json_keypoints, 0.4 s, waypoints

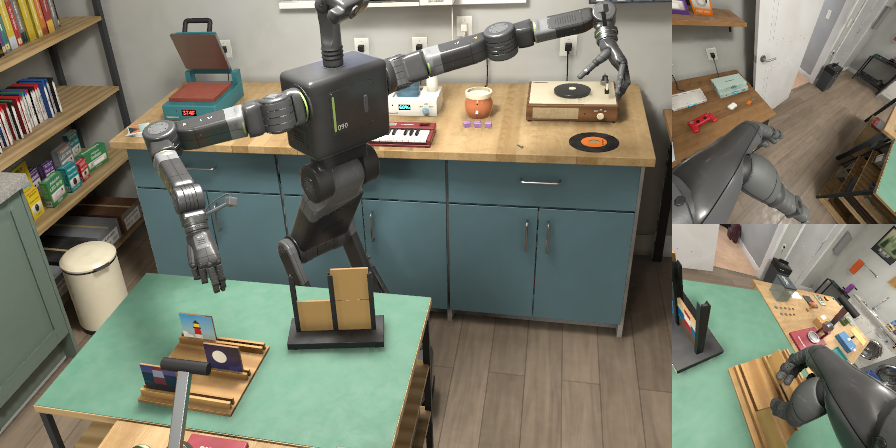R 276 -602 202, 1 2 -100, 96 -29 1, 27, tips 15 26 124, 24 68 125, 7 68 125, -10 40 66, -22 39 59. L 497 572 451, -1 -74 -67, -94 -21 25, 96, tips 15 12 123, 21 -106 124, 4 -106 125, -13 -107 122, -28 -104 102. Base. Camera 1719 -1150 1215, -73 46 -50, 58 81 -9
{"right": {"points": [274.4, -604.5, 321.7, 253.6, -595.7, 201.6, 298.2, -609.0, 201.9], "thumb": [15.2, 26.0, 124.3], "index": [23.6, 67.5, 125.3], "middle": [6.5, 67.7, 125.5], "ring": [-10.1, 40.5, 65.7], "little": [-21.6, 38.9, 59.5]}, "left": {"points": [498.9, 661.0, 531.7, 442.4, 560.2, 465.4, 551.9, 584.7, 436.2], "thumb": [15.0, 12.0, 123.1], "index": [21.1, -105.6, 124.2], "middle": [4.0, -106.2, 125.3], "ring": [-12.6, -106.9, 121.5], "little": [-28.1, -104.4, 102.2]}, "base": [0.0, 0.0, 0.000]}

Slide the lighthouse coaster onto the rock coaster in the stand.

{"right": {"points": [249.6, -640.5, 288.6, 233.6, -622.9, 168.7, 267.2, -655.3, 168.5], "index": [23.6, 67.6, 125.3], "middle": [6.5, 67.5, 125.7], "ring": [-10.2, 40.6, 65.8], "little": [-21.4, 38.8, 59.5]}, "left": {"points": [498.8, 661.1, 531.8, 442.3, 560.3, 465.4, 551.8, 584.8, 436.2]}}
